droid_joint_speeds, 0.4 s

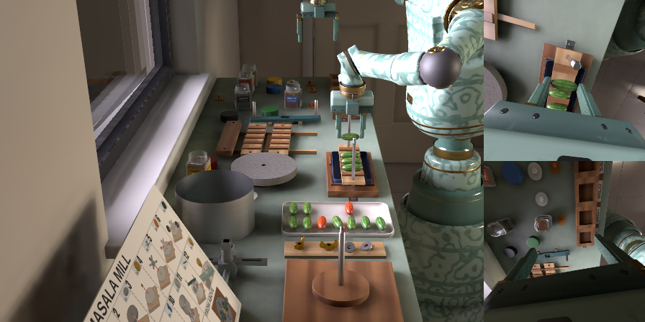R joints 97 68 -77 123 140 -124 10, 397 -300 250, 0 1 -100, -100 1 0, 110. L joints 85 62 -93 125 107 -91 -7, 384 235 104, -1 -11 -99, -99 14 -1, 51. Torso joints 320. Base. Camera 729 1930 774, -2 -92 -40, -100 4 -4

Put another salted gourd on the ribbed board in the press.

[0.00, 0.00, 0.00, 0.00, 0.00, 0.00, 0.00, 0.00, -0.07, -0.02, -0.02, -0.04, -0.08, 0.06, -0.05, 0.55, 0.000, 0.000, 0.000, 0.000]
